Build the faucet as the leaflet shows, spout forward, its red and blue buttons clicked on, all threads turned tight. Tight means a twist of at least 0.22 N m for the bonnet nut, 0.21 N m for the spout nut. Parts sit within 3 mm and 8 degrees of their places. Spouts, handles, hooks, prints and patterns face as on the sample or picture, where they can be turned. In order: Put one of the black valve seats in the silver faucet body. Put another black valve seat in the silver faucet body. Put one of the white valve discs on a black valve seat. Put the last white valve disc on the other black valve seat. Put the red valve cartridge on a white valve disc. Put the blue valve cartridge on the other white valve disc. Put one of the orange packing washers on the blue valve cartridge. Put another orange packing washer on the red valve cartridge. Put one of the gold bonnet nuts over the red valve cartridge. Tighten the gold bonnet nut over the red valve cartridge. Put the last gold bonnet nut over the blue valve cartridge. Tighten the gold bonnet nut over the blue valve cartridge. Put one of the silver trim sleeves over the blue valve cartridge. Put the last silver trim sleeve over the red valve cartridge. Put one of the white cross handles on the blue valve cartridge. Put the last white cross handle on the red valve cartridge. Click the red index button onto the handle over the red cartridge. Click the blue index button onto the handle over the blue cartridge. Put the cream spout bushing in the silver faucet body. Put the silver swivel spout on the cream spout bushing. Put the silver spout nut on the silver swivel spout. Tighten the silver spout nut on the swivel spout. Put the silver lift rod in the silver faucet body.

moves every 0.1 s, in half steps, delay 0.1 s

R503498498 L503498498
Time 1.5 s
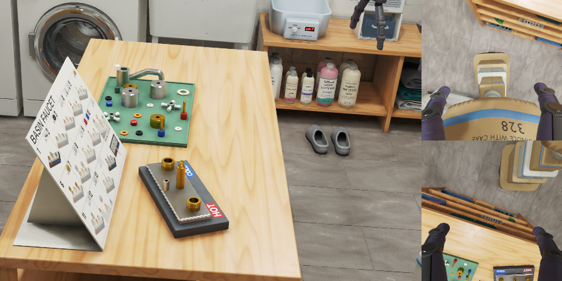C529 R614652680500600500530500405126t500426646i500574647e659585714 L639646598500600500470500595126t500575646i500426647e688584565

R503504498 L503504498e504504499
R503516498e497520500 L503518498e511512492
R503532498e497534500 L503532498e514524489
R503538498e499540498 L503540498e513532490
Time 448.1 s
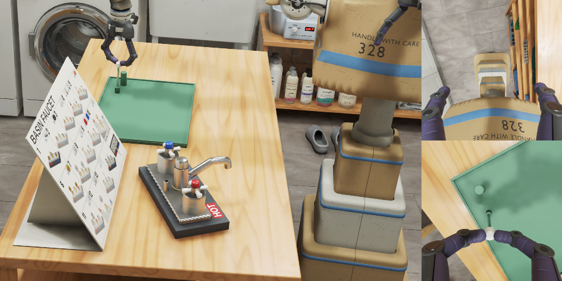C529 R449707735499600500589500454009t500484630i500510631e508620737 L634646651500600500401500512126t500575646i500426647e690581688

R531452439500468500500
R534468432499464498500
R534474429499462498500
R534474429500462500500
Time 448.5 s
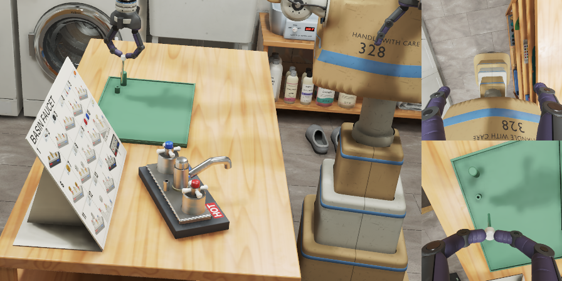C529 R455699722500600500597500475009t500484630i500510631e512611733 L634646651500600500401500512126t500575646i500426647e690581688

R535476431500462500500
R537476429499462498500
R536476428499462498500
R534478429499462498500
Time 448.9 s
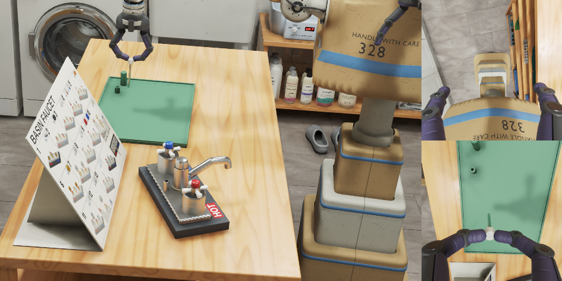C529 R462695706500600501600500504009t500484630i500510631e515605727 L634646651500600500401500512126t500575646i500426647e690581688

R534478429497462500500
R535480431497462500500
R537480429500462500500
R534480429500462500500
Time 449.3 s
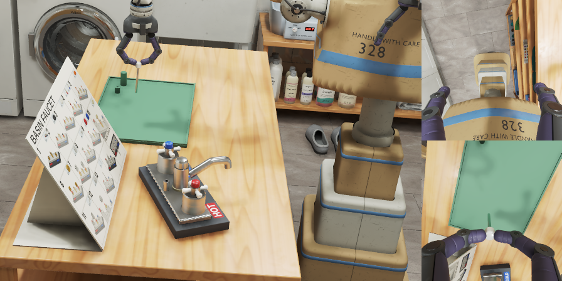C529 R469691691500600500595500532009t500484630i500510631e518601719 L634646651500600500401500512126t500575646i500426647e690581688

R534480429497462500500
R536482428497462500500
R535484431500462500500
R532486430500462500500
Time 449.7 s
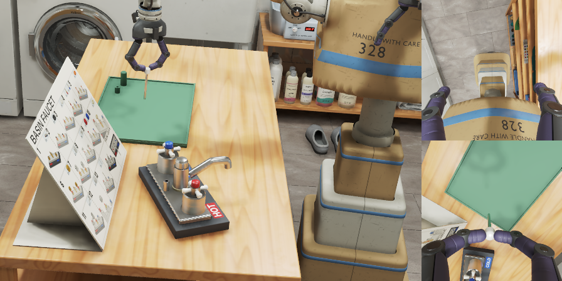C529 R477688673500600501580500560009t500484630i500510631e522598710 L634646651500600500401500512126t500575646i500426647e690581688

R534486429499462498500e506508455
R534486429497464500500e501514459
R535486431498464501500e506514455
R535488431500462500500e510516450
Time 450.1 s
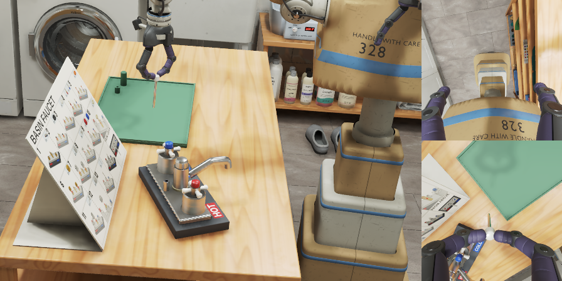C529 R484685657500600500559500580009t500484630i500510631e524600700 L634646651500600500401500512126t500575646i500426647e690581688

R535488431499462498500e513516445
R532488430497462500500e521516444
R532488433498464501500e522520443
R530490434498466501500e514534439
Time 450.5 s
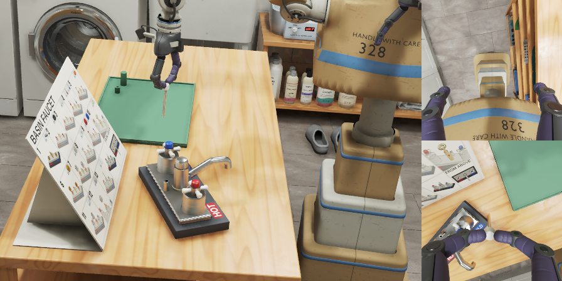C529 R491684641500600500534500594009t500484630i500510631e528603689 L634646651500600500401500512126t500575646i500426647e690581688

R525490446498472501500e506548438
R518494464498480501500e505564436
R515498486499490498500e504552452
hold
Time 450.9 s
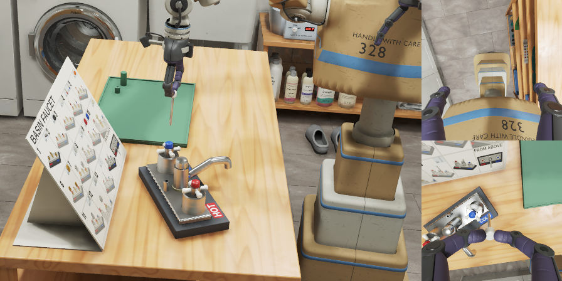C529 R494683632500600500520501598009t500484630i500510631e529613678 L634646651500600500401500512126t500575646i500426647e690581688

hold
hold
hold
hold
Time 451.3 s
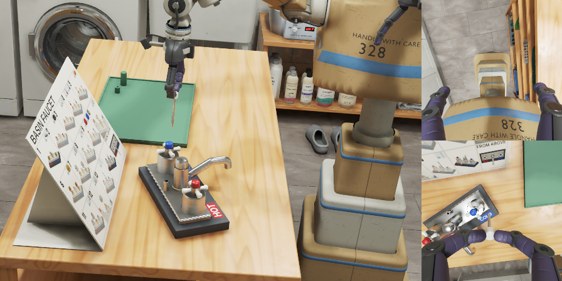C529 R494683632500600500520500598009t500484630i500510631e529613677 L634646651500600500401500512126t500575646i500426647e690581688

B502500500
B508501500
B517502500
B527503499
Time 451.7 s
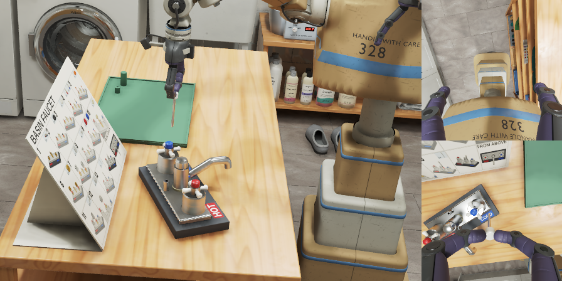C529 R494683630500600499520501598009t500484630i500510631e529614674 L634645648500600499401500512126t500575646i500426647e690581685

B534504499
B537504499
B539504499
B539505500
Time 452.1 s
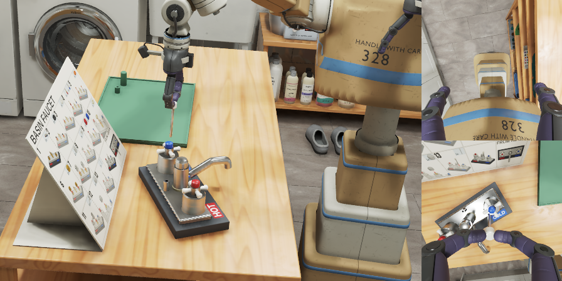C529 R494683613500600500520500598009t500484630i500510631e529614658 L633646632500600500401500512126t500575646i500426647e689581669

B537505500
B532504499
B525502499
B516501500
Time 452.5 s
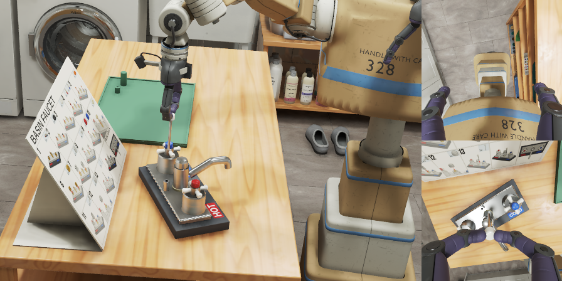C529 R494683599500600500520500598009t500484630i500510631e529613645 L633646617500600500401500512126t500575646i500426647e689581655

hold
hold
hold
hold
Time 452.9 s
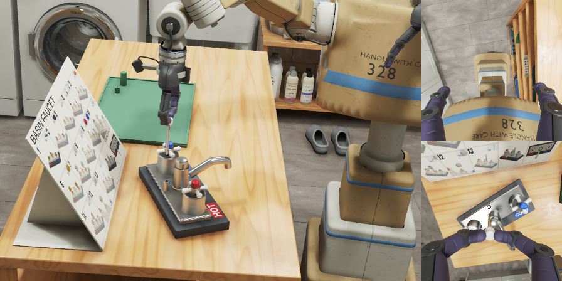C529 R494682599500600499520501598009t500484630i500510631e528613644 L633645617500600500401500512126t500575646i500426647e689581654

hold
hold
hold
hold
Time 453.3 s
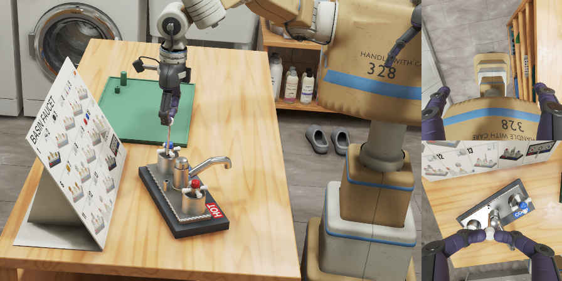C529 R494683598500600500520500598009t500484630i500510631e529613643 L633646616500600500401500512126t500575646i500426647e689581653

hold
hold
R506510501
R504524499e491508502
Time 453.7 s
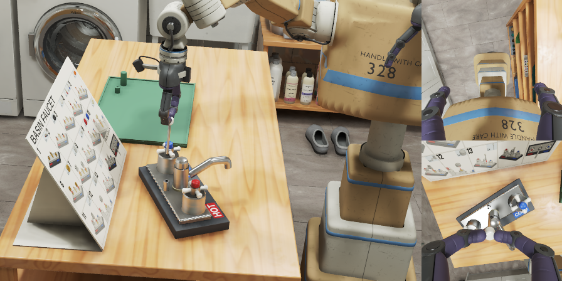C529 R494684598500600500520500598009t500484630i500510631e528614643 L633646617500600500401500512126t500575646i500426647e689581653

R505538496e490510503
R505544494e488516501
R505540494e489520498
R503528498
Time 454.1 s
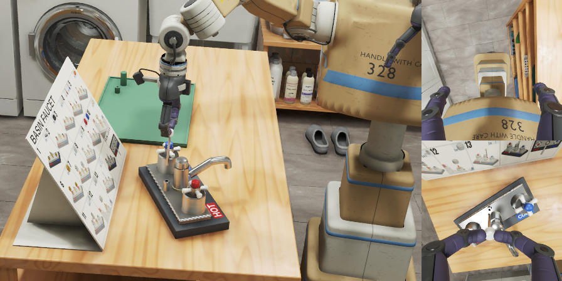C529 R494693596500600500520500598009t500484630i500510631e526616644 L633646617500600500401500512126t500575646i500426647e689581654

R504514499
R504502502
hold
hold
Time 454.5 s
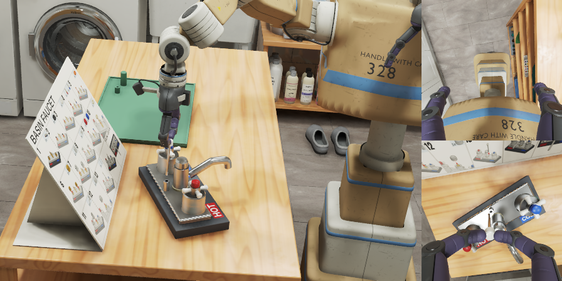C529 R494695596500600500520500598009t500484630i500510631e525617645 L633646617500600500401500512126t500575646i500426647e689581654

hold
R504498505
R503498508
R504498509
R504500509
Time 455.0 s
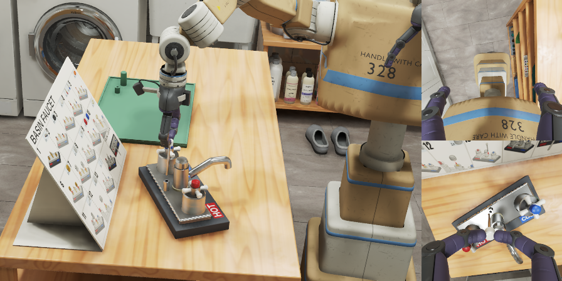C529 R494696597500600499520501598009t500484630i500510631e524617646 L633646616500600500401500512126t500575646i500426647e689581653

R505504506500498500500
R504506505
R502508503
R502508503
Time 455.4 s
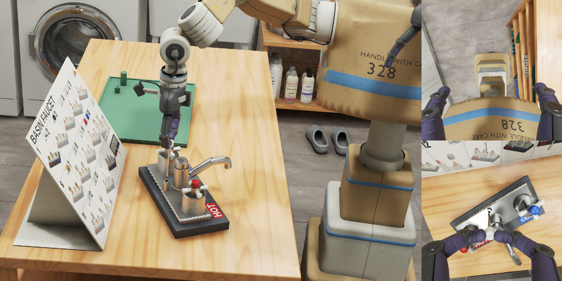C529 R494698597500600499519500598009t500484630i500510631e523617646 L633646617500600500401500512126t500575646i500426647e689581653

R504506502
R505506504
R504506505
R502508503
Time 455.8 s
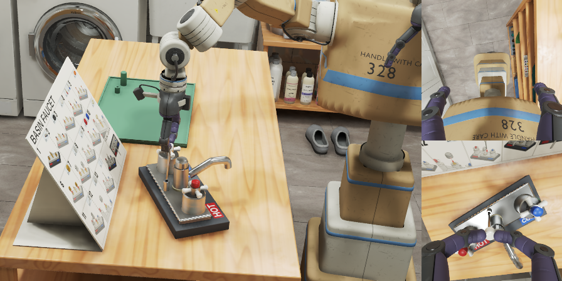C529 R495700597500600500519500598009t500484630i500510631e522618647 L633646617500600500401500512126t500575646i500426647e689581653

R503508500
R504508502
R502506503
R501506502
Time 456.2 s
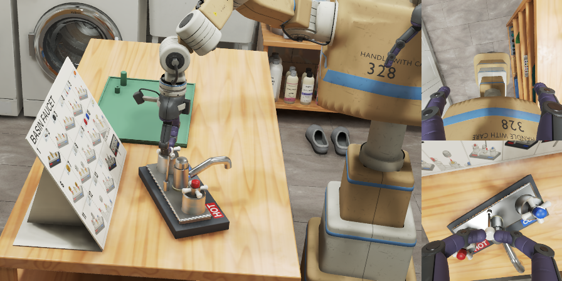C529 R495702597500600500519500598009t500484630i500510631e522620646 L633646617500600500401500512126t500575646i500426647e689581653

R501508502
R503508500
R503506500
R502506499
